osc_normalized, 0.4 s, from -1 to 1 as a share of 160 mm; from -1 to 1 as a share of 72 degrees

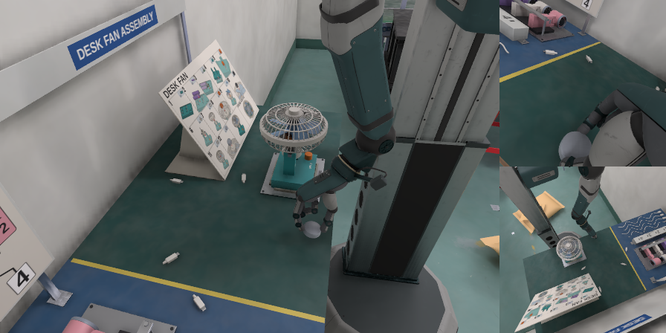R 249 -312 51, 29 3 -96, 9 -100 0, 20, tips 15 23 124, 14 70 125, 6 45 63. Base. Camera 728 -350 608, -76 -16 -63, -17 98 -4

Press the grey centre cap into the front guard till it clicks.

[-0.030, -0.082, 0.235, 0.000, 0.001, -0.024, 0.90, 0.000, 0.000, 0.000, 0.000, 0.000, 0.000, 0.000, 0.000, 0.000, 0.000, 0.000, 0.000]
